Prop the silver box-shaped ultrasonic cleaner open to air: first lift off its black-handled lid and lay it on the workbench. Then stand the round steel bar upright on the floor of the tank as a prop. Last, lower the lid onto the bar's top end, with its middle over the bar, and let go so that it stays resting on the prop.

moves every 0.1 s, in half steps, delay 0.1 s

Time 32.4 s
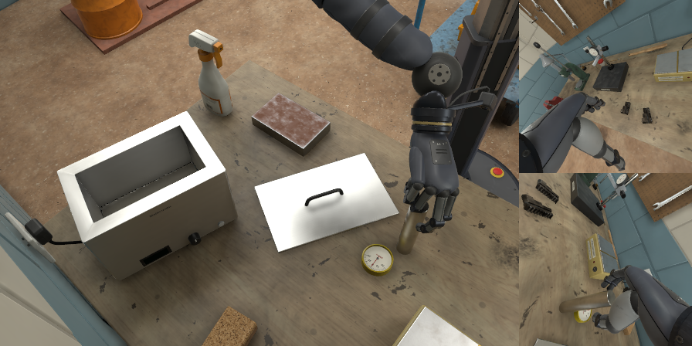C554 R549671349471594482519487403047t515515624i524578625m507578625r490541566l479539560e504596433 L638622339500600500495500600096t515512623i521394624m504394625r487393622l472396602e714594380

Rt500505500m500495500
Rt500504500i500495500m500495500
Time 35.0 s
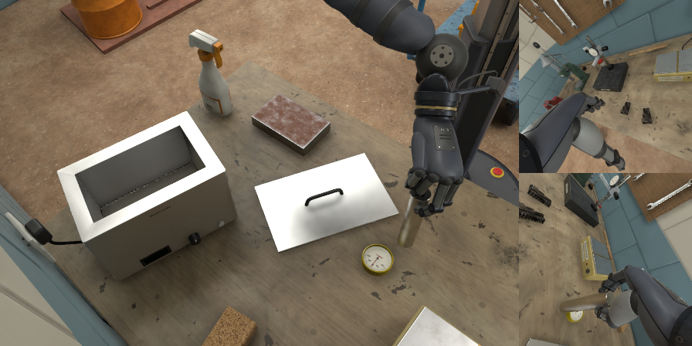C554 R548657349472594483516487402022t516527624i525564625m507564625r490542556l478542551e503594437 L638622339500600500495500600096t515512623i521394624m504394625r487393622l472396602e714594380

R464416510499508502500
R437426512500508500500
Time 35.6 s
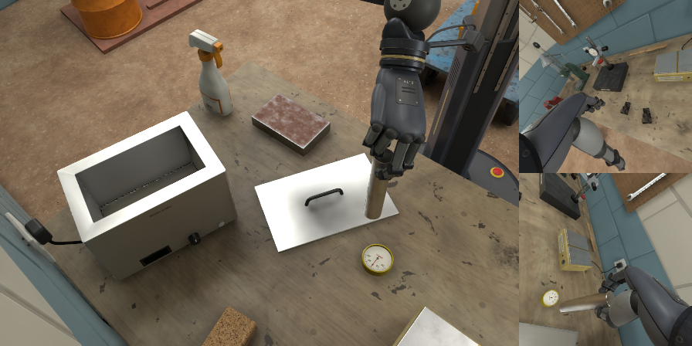C554 R528638352470594486507487401022t516527624i524564625m507564625r490543556l478542551e501591452 L637622339500600500495500600096t515512623i521394624m504394625r487393622l472396602e714594380

R400456520499510502500e502504552
R400462520499510502500e506502548
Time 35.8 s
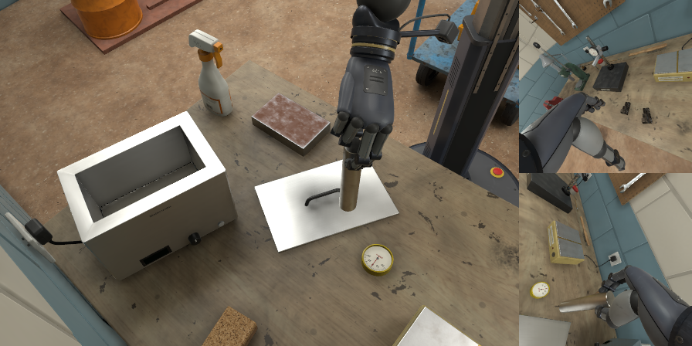C554 R517634354470594487502487401022t516527624i524564625m507564625r490543556l478542551e501591458 L638622339500600500495500600096t515512623i521394624m504394625r487393622l472396602e714594380

R397464521500510500500e507504536
R397462521500510500500e503504528
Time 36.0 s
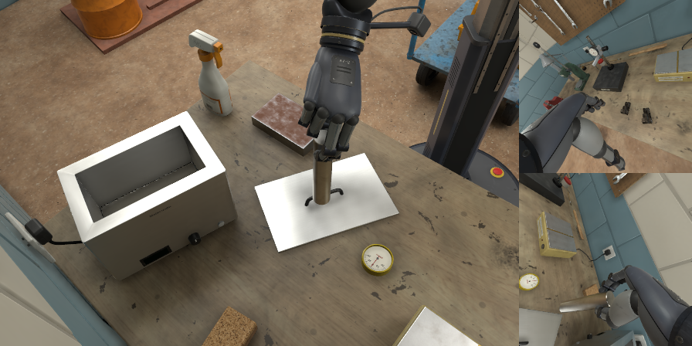C554 R506631356469594488499487401022t516527624i524564625m507564625r490543556l478542551e501592463 L638622339500600500495500600096t515512623i521394624m504394625r487393622l472396602e714594380

R400462520499510502500e503504522
R400462520499510502500e502502514
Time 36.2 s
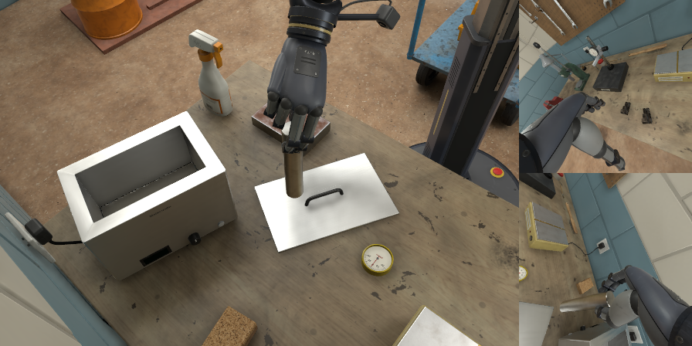C554 R492627359468594489495487401022t516527624i524564625m507564625r490543556l478542551e502592468 L637622339500600500495500600096t515512623i521394624m504394625r487393622l472396602e714594380

R400462520499510502500e501500506
R400462520500510500500e500502500
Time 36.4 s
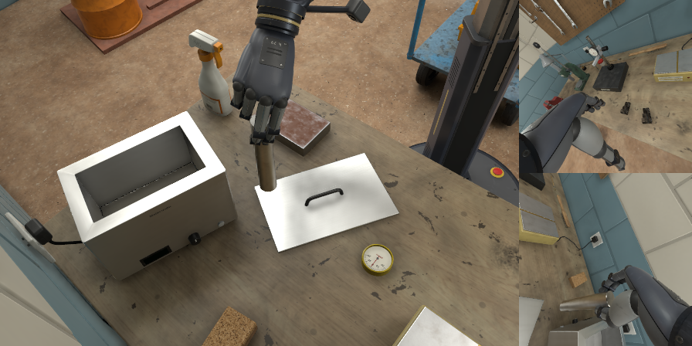C554 R483624360468594490492487401022t516527624i524564625m507564625r490543556l478542551e502593468 L637622339500600500495500600096t515512623i521394624m504394625r487393622l472396602e714594380

R400462520500508500500
R398462519499508502500
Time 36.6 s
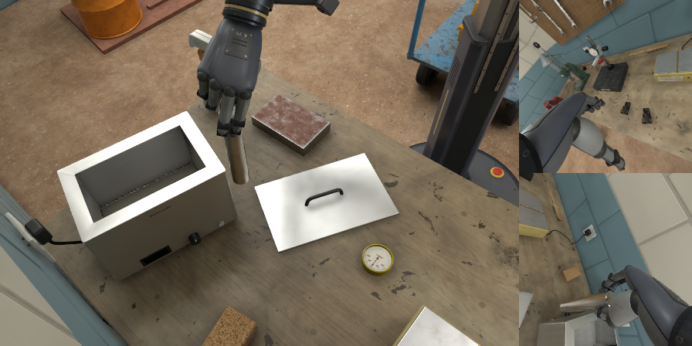C554 R472621363468594491488487402022t516527624i524564625m507564625r490543556l478542551e502593468 L638622339500600500495500600096t515512623i521394624m504394625r487393622l472396602e714594380

R398466519500510503500
R400470520500512503500
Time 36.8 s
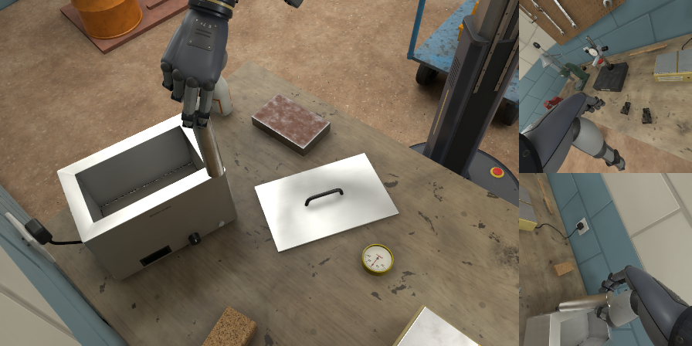C554 R461618365468594492486487402022t516527624i524564625m507564625r490543556l478542551e502592467 L637622339500600500495500600096t515512623i521394624m504394625r487393622l472396602e714594380

R399478522499512502500
R400492520499514502500
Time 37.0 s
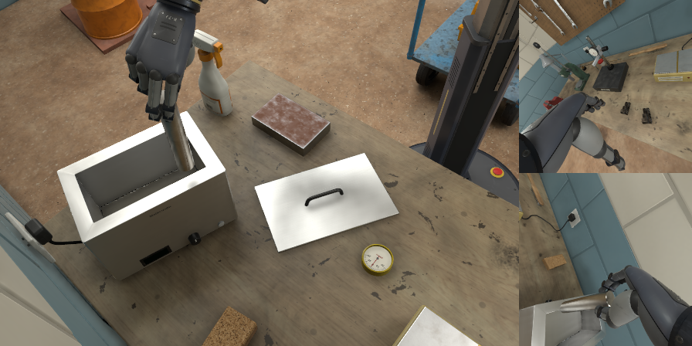C554 R450616367467594494481487403022t516527624i524564625m507564625r490543556l478542551e501592464 L637622339500600500495500600096t515512623i521394624m504394625r487393622l472396602e714594380

R410512518499514502500
R425534515500512503500
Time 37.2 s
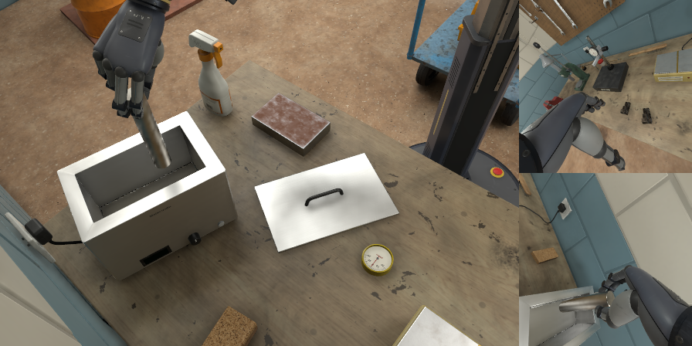C554 R439616369467594495476487404022t516527624i524564625m507564625r490543556l478542551e501591460 L637622339500600500495500600096t515512623i521394624m504394625r487393622l472396602e714594380

R449560510502512501500
R469576506500510500500
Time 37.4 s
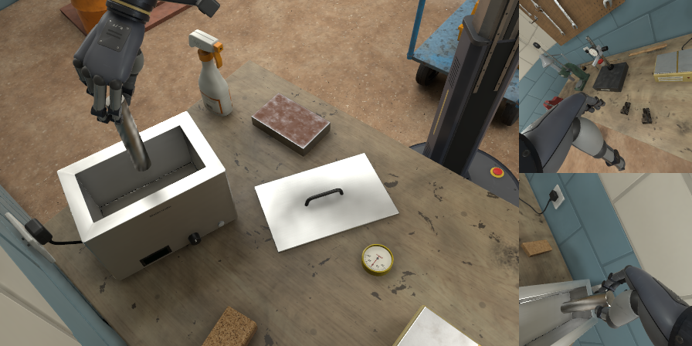C554 R429624370467594497471487405022t516527624i524564625m507564625r490543556l478542551e501591456 L637622339500600500495500600096t515512623i521394624m504394625r487393622l472396602e714594380

R488582503499506502500t501532487i497485494
R499582504499504502500
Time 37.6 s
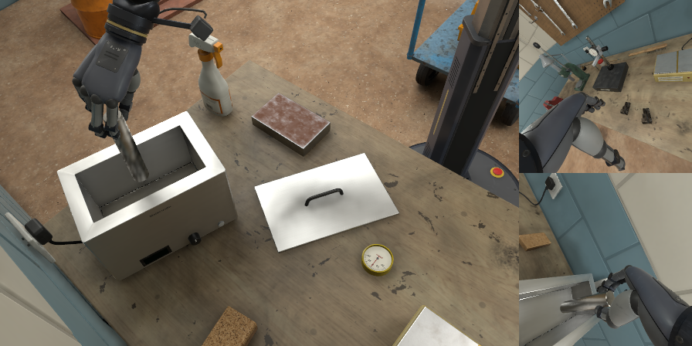C554 R427631370467594498469487406022t516527624i524564625m507564625r490543556l478542551e501591455 L637622339500600500495500600096t515512623i521394624m504394625r487393622l472396602e714594380

R505576504
R506568502
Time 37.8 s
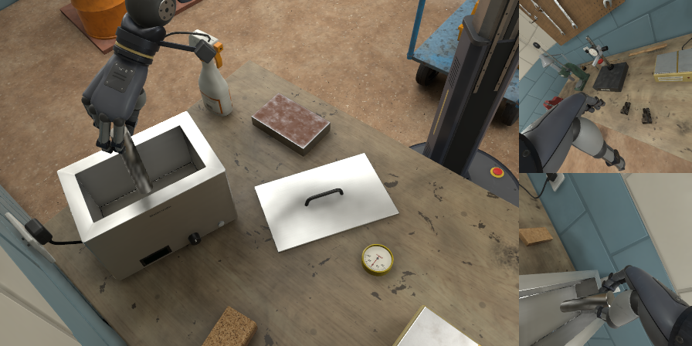C554 R427641371467594498468487406022t516527624i524564625m507564625r490543556l478542551e501591455 L637622339500600500495500600096t515512623i521394624m504394625r487393622l472396602e714594380

R504548501
R504530501
